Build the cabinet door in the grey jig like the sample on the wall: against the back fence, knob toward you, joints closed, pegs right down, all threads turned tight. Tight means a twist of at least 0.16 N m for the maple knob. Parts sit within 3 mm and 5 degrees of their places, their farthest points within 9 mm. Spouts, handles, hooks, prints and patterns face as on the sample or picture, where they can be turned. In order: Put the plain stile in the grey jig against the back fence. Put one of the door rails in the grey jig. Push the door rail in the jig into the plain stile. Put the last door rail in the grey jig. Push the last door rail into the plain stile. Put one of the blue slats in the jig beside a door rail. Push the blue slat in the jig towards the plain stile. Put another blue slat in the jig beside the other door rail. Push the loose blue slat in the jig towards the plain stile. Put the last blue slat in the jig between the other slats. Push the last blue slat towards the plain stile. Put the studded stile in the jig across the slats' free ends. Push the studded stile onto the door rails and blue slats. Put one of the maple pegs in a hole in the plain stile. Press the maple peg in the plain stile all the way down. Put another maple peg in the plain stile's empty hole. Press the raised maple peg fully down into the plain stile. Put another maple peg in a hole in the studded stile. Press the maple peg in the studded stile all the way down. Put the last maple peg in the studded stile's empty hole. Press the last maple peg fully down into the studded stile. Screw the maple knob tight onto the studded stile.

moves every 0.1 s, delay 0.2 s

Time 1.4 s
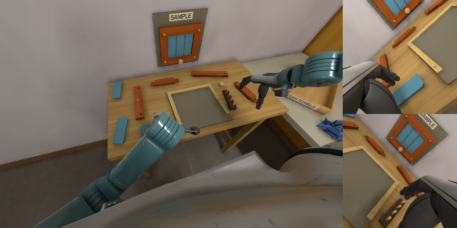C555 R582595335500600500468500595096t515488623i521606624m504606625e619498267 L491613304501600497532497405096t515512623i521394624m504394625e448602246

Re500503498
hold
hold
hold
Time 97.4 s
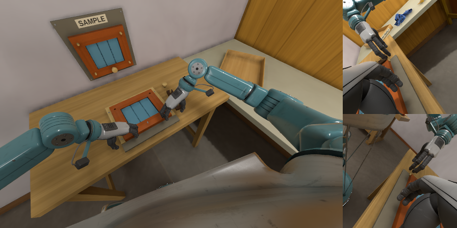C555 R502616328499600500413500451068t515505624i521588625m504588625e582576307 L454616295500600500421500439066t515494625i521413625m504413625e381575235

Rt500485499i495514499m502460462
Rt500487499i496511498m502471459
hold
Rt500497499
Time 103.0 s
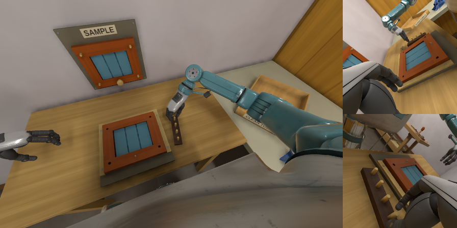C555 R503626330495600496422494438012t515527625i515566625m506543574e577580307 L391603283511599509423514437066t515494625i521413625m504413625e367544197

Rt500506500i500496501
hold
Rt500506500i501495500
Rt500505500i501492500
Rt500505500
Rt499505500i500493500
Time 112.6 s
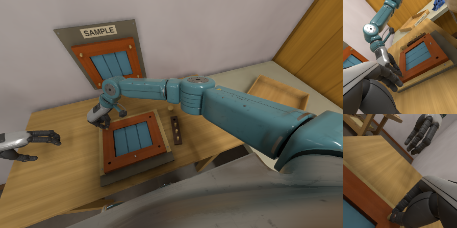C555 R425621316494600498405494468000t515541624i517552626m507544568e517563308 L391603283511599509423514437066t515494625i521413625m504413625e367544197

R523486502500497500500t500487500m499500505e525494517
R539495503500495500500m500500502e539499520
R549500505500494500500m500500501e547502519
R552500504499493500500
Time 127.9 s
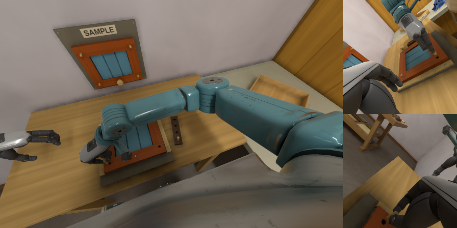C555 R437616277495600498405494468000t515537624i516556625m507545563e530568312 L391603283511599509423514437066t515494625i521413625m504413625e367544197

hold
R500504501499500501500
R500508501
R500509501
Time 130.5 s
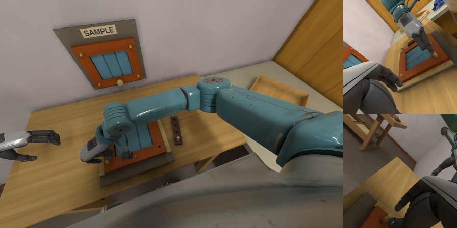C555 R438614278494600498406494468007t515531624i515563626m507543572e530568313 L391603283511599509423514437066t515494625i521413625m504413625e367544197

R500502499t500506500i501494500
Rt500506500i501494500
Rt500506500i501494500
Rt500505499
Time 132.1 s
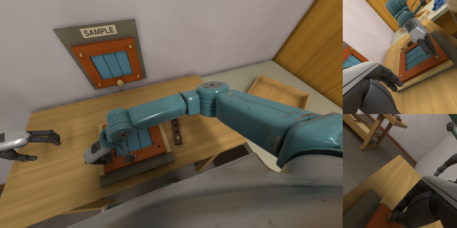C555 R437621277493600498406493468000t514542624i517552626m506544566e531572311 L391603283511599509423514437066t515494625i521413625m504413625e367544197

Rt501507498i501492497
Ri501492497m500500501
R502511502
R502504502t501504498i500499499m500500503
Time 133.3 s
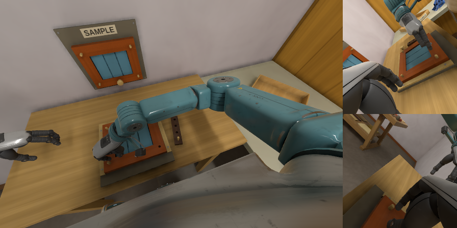C555 R454616284494600499406494468013t515527625i515566625m506543574e547568317 L391603283511599509423514437066t515494625i521413625m504413625e367544197

R551500519e555490502
R551501519e554488498
R551500520
R551500520
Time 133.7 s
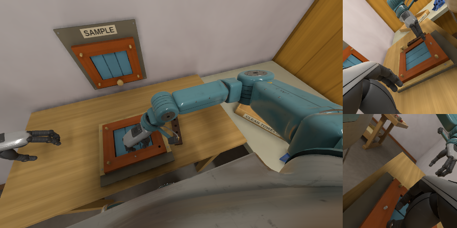C555 R473615291494600499406494468013t515527625i515567625m506543574e571564317 L391603283511599509423514437066t515494625i521413625m504413625e367544197

R550501519
R547501518
R542501517
R530505512
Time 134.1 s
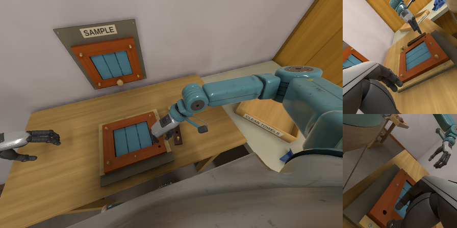C555 R497616300494600499406494468013t515527625i515567625m506543574e593558311 L391603283511599509423514437066t515494625i521413625m504413625e367544197

R517510507
R507508503
hold
hold
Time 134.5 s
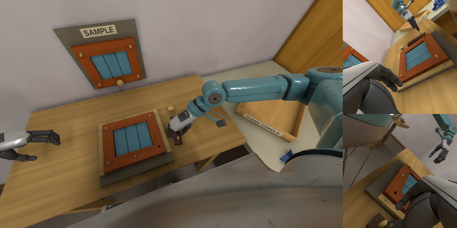C555 R506618303494600498406494468013t515527625i515567625m506543574e600556306 L391603283511599509423514437066t515494625i521413625m504413625e367544197

hold
R500507501
R500515501
R500518500499501500500
R500515500
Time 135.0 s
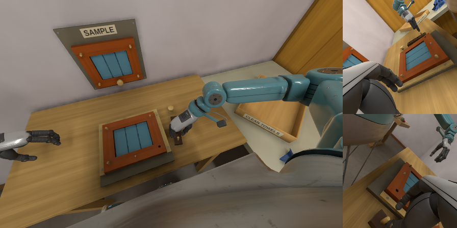C555 R506620303494600498406494468013t515527625i515567625m506543574e600557306 L391603283511599509423514437066t515494625i521413625m504413625e367544197

R500509500500500500500
hold
hold
hold
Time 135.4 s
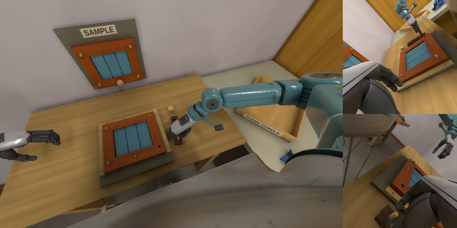C555 R506626303494600498405494468013t515527625i515567625m506543574e599559306 L391603283511599509423514437066t515494625i521413625m504413625e367544197

Rt500506500i500496500
hold
Rt500506500i500495500
Rt500505500i500495500
Rt500505500i500495500
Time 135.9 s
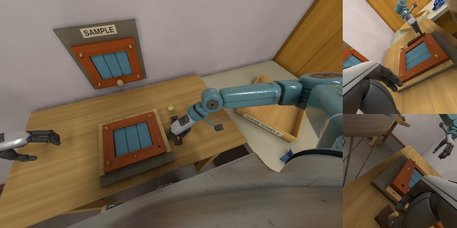C555 R506626303494600498405494468006t515532625i515563625m506543574e599559306 L391603283511599509423514437066t515494625i521413625m504413625e367544197

Rt500505500i501495500
Rt500505500i501495500
Rt500503499i500497499
R500499501t501509497i501492497m500500498
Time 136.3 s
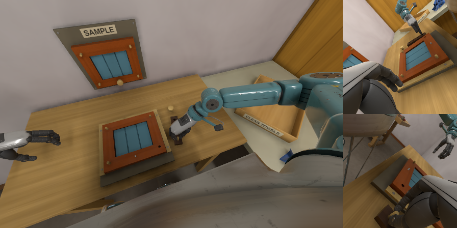C555 R506625303494600498405494468000t515536625i516558626m506543574e599559306 L391603283511599509423514437066t515494625i521413625m504413625e367544197

R500492500t501514494i502486494m500500497
R499483500t502516494i503485494m500500497
R496473498t502516494i503485494m500500497e501487504
R491468496m500500497e497486507
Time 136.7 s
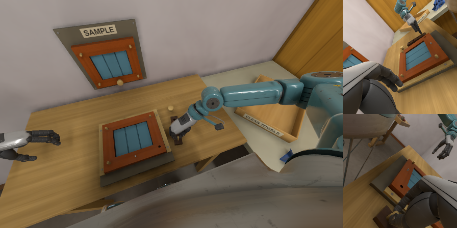C555 R506622303494600498405494468000t515538624i516557625m506543571e600558306 L391603283511599509423514437066t515494625i521413625m504413625e367544197

R478474489m500500497
R465485483m500500497
R459494481499500501500
R462501482m500500497
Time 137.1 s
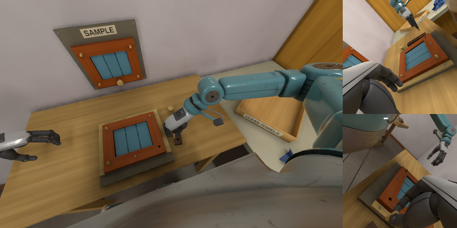C555 R497612299495600498405494468000t515538624i517557625m506543568e593556311 L391603283511599509423514437066t515494625i521413625m504413625e367544197

R476509488
R490514495m500500497
R498511499
hold
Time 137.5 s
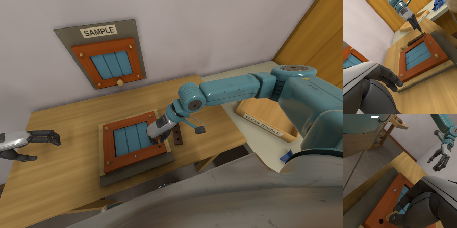C555 R486614294494600497405493468000t515538624i517557625m507544565e582561315 L391603283511599509423514437066t515494625i521413625m504413625e367544197

Rm500501499
hold
R500501499
R500504499
R500507500501499501500
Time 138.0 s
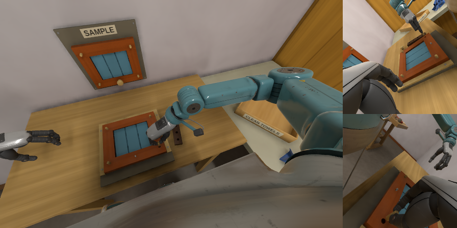C555 R486616294494600497405493468000t515538624i517557625m507544563e582562315 L391603283511599509423514437066t515494625i521413625m504413625e367544197

R500508500
R501508500
R501507500
R501505500
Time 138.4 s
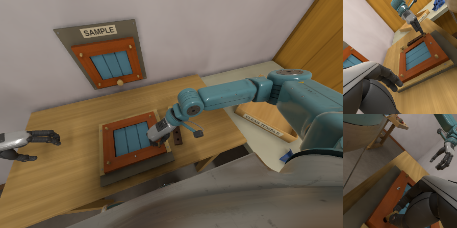C555 R486619294493600498406492467000t515538624i517557625m507544563e582563314 L391603283511599509423514437066t515494625i521413625m504413625e367544197

hold
hold
Rt502512496i501489496
R500501501t501504499i500496499
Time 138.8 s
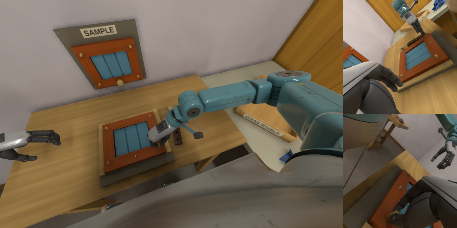C555 R486620294493600498406492467000t515538624i517557625m507544563e582564314 L391603283511599509423514437066t515494625i521413625m504413625e367544197

Rt500499500i500501500
Rt500499500
Rt500498500i500501500
R500499500t500498500i500502500
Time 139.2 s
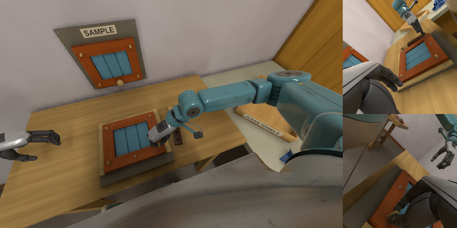C555 R486620294493600498406492467000t516537624i517559625m507544563e582564314 L391603283511599509423514437066t515494625i521413625m504413625e367544197

R500494499t500496500i500504500
R499489499500500499500
R499487500t500496500i499502500m500500503
R499488500500500499500m500500506e498491505
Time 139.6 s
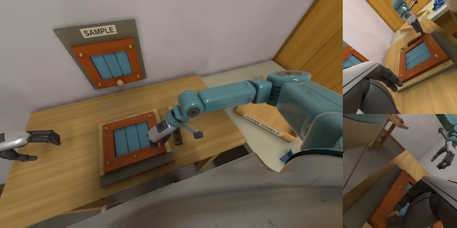C555 R486618294493600498406493467004t515534624i517562625m507544563e582563314 L391603283511599509423514437066t515494625i521413625m504413625e367544197

R500492500m500500506
Rm500500505
Rm500501503
Rm500500502
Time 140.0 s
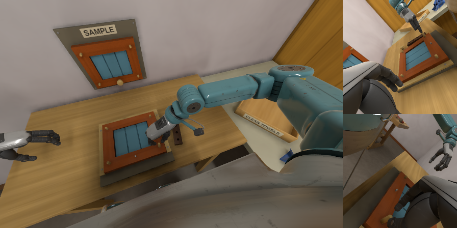C555 R486614294494600498406494468008t515531624i516563625m507544569e582560315 L391603283511599509423514437066t515494625i521413625m504413625e367544197

Rt500503500i500497500m500499504
R500501500t500505500i500495500
R500502500t500505500i500495500
R500502500t500505500i501495500
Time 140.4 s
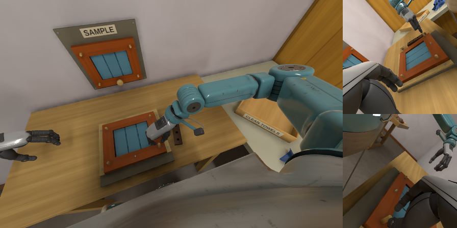C555 R486614294494600498406494468004t515533624i516561626m507543573e582560315 L391603283511599509423514437066t515494625i521413625m504413625e367544197

R500502500t500504500i501495500
Rt500504500i501495500
Rt500504500i500495500
Rt500505500i500496500
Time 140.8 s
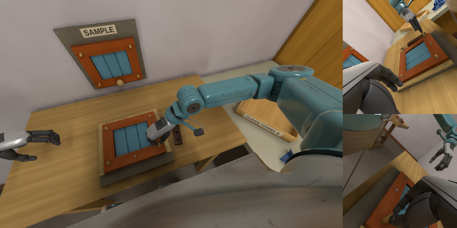C555 R486615294494600498406494467000t515538624i517555626m507543574e582560315 L391603283511599509423514437066t515494625i521413625m504413625e367544197

Rt500502499i500497499
Rt500507498i501492498m500500499
R500504500t500506498i501493498m500500497
R500508500t500505499i501495499
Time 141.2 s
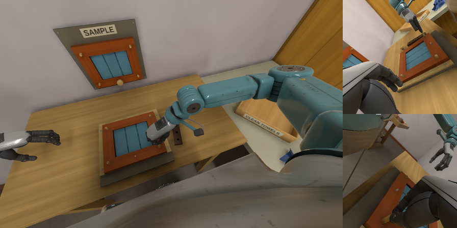C555 R486615294494600498406494467000t515541624i517552626m507543574e582560315 L391603283511599509423514437066t515494625i521413625m504413625e367544197

R501510500m500500497
R502511501t500506498i501493498m500500497
R502513501t501509497i501492497m500500497
R501516500t501510497i501491497m500500497
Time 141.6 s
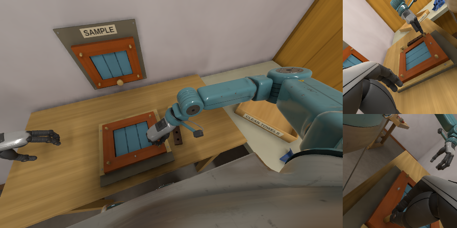C555 R486618294494600498406493467000t515540625i517551625m507543570e582562315 L391603283511599509423514437066t515494625i521413625m504413625e367544197

R501518500t501512496i502489496m500500497
R502517500m500500497
R502514500m500500497
hold
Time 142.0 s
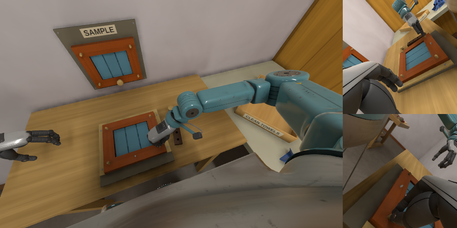C555 R486621294493600498406493467000t514541624i517551625m507544566e582564314 L391603283511599509423514437066t515494625i521413625m504413625e367544197

Rm500501498
hold
R503512501
R503505501t502505498i501495498m500500502
R502497501t501494499i499510501m500500506
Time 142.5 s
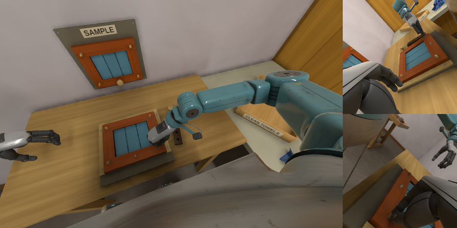C555 R486621294493600498406493467000t514541624i517551626m507544564e582564314 L391603283511599509423514437066t515494625i521413625m504413625e367544197

R501489500t501487500i499513500
R501484500t500487501i498514500m499500506
R501488500i499509500m499499505
R500495500m500499504
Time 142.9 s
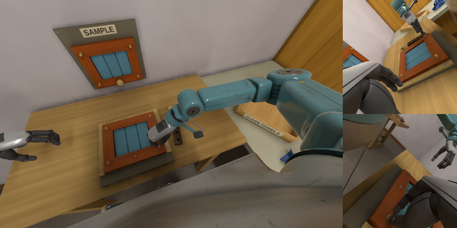C555 R487616294494600498406494467009t515530624i515564626m506544571e582562315 L391603283511599509423514437066t515494625i521413625m504413625e367544197

Rt500498500m500500502
Rm500500501
hold
Lt500502500i501497500m500499500
Lt500508501i501492501m501494501
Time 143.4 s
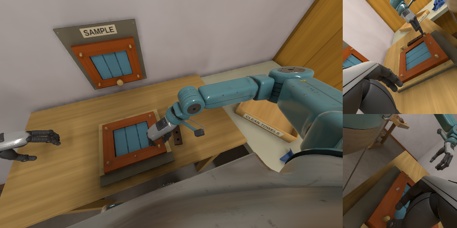C555 R487616294494600498406494467013t515527625i515567626m506543574e582561315 L391603283511599509423514437066t515494625i521412625m504413625e367544197

Lt500514500i502485500m502487501
Lt500515498i502486499m502484500
Lt500511498i502491498m502487499
hold
Lm500497499
